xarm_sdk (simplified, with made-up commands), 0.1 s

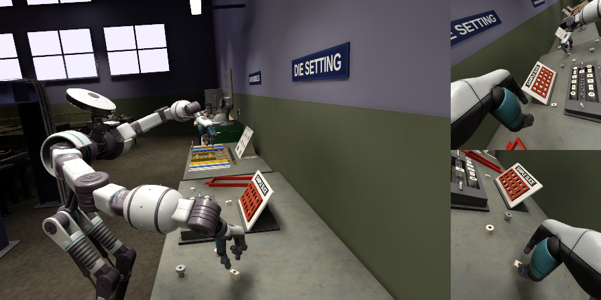R 906 -529 922, 3 5 -100, 55 83 5, 17, tips 21 32 153, 23 84 155, 9 54 93. L 682 236 1187, 15 -12 -98, -81 56 -19, 15, tips 22 -33 153, 23 -83 155, 9 -54 92. Base. Camera 1059 -1370 1497, -17 96 -22, 98 16 -8
right.set_servo_cartesian([906.3, -528.7, 922.3, 176.9, -0.3, 146.7])
right.set_gripper_position(120)
right.move_thumb(21.2, 31.8, 153.4)
right.move_index(23.0, 83.8, 154.5)
right.move_middle(8.8, 54.1, 92.9)
left.set_servo_cartesian([681.6, 235.9, 1186.6, -168.9, -0.6, -124.7])
left.set_gripper_position(110)
left.move_thumb(21.8, -32.7, 153.0)
left.move_index(23.1, -83.0, 155.0)
left.move_middle(8.7, -53.9, 92.4)
base.move(0.0, 0.0, 0.0)

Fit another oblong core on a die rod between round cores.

right.set_servo_cartesian([910.1, -530.2, 908.3, 177.2, 0.1, 146.5])
right.set_gripper_position(117)
right.move_thumb(21.3, 31.7, 153.3)
right.move_index(22.7, 83.9, 154.4)
right.move_middle(8.0, 54.2, 93.2)
left.set_servo_cartesian([685.0, 279.8, 1190.6, -168.4, -0.4, -129.7])
left.set_gripper_position(111)
left.move_thumb(21.9, -32.4, 153.1)
left.move_index(23.0, -82.4, 154.9)
left.move_middle(8.7, -54.0, 92.6)
base.move(0.0, 0.1, 0.0)
